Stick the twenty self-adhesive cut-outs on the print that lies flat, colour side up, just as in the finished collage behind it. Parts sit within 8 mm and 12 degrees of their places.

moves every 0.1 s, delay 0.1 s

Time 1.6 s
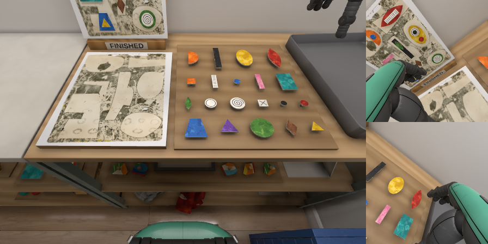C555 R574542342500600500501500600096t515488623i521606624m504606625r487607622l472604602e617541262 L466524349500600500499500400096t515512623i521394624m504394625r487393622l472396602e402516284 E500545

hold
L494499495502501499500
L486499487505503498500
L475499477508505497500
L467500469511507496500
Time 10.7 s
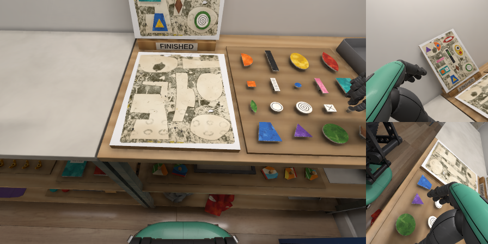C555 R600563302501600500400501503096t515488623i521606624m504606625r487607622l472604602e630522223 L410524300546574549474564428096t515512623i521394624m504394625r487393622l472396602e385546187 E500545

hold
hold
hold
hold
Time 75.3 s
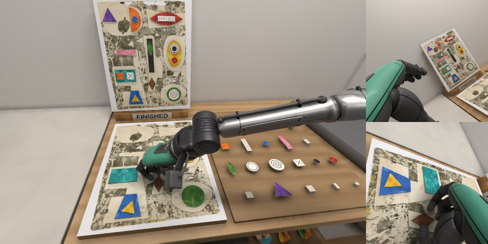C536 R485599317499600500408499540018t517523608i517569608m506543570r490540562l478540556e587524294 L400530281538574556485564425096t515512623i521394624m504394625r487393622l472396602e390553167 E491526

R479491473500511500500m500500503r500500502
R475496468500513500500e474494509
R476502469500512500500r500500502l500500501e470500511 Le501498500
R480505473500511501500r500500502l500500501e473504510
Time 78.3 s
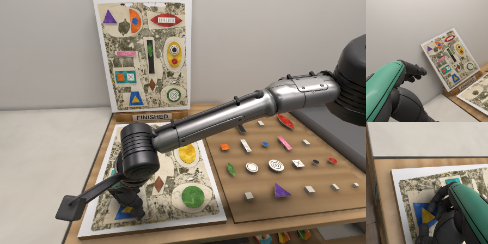C536 R472600299519597484424525561012t518527607i517565608m506544567r490541560l479541554e564521300 L400531282538574556485564425096t515512623i521394624m504394625r487393622l472396602e390553167 E491526

R501498498511499514500
R501495499506496509500
R500492500502492503500
R499494503501489500500e505493497
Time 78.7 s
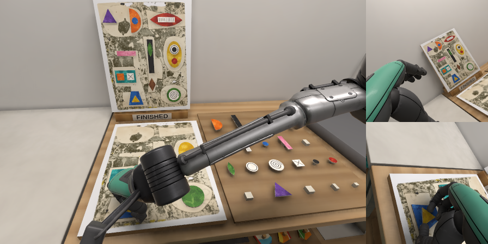C536 R472599299499600500420500561012t518527607i518565608m506544567r490542559l479541554e571522299 L400530282538574556485564425096t515512623i521394624m504394625r487393622l472396602e390553167 E491526

R498500505500487500500e504496498
R499507504500487500500e502499499
R500511502500490500500e501504501
R500508500500494500500e500503501
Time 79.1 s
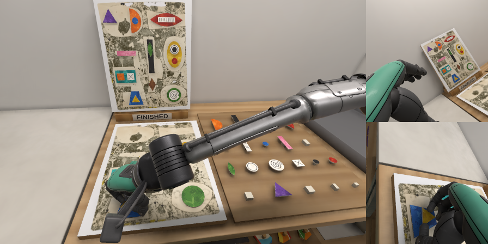C536 R471599301499600500411499546012t518527607i518565608m506544567r490542559l479541554e573520298 L400531282538574556485564425096t515512623i521394624m504394625r487393622l472396602e390553167 E491526

hold
hold
hold
R501501501499496500500
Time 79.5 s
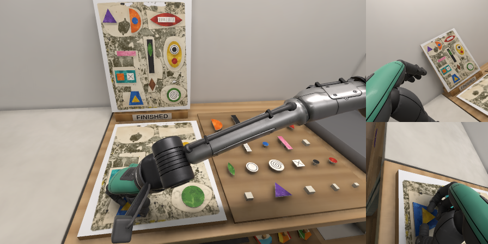C536 R471601301499600500409499541012t518527607i518565608m506544567r490542559l479541554e573521298 L400530282538574556485564425096t515512623i521394624m504394625r487393622l472396602e390553167 E491526

R501502501499492499500
R500503501
R500503500500498500500
hold
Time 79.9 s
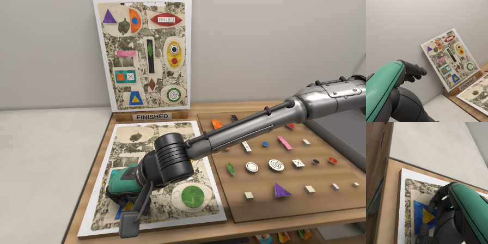C536 R471601301500600500406500534012t518527607i518565608m506544567r490542559l479541554e573521298 L400530282538574556485564425096t515512623i521394624m504394625r487393622l472396602e390553167 E491526

hold
hold
R500501500t499501499i501497499
R500500500t500501500i500500501
R500499500t500499500i500501500
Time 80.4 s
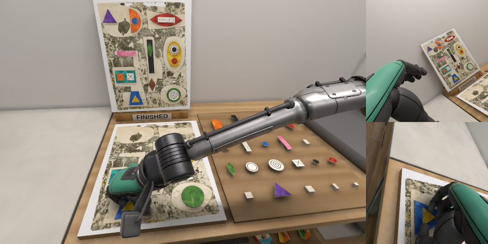C536 R471601301499600500406499534013t518527607i518565608m506544567r490542559l479541554e573521298 L400530282538574556485564425096t515512623i521394624m504394625r487393622l472396602e390553167 E491526

R500498499t500498500i500502500
R502493500500501500500t500497500i500503500
R507487502500503500500t499498500i499504500m500499503r500500502l500500502
R520486505500507500500m500499505r500500503
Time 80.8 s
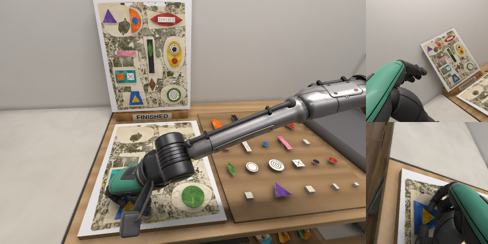C536 R472600301500600500406500535015t518525607i518566608m506544567r490542559l479541554e573520298 L400530282538574556485564425096t515512623i521394624m504394625r487393622l472396602e390553167 E491526

R535490508500511500500m500500505r500501503e532494486
R547495512500514500500m500500504r500500502l500500502
R552498514500516500500m500500503r500500502
R554500514499517499500t500500499l500500502
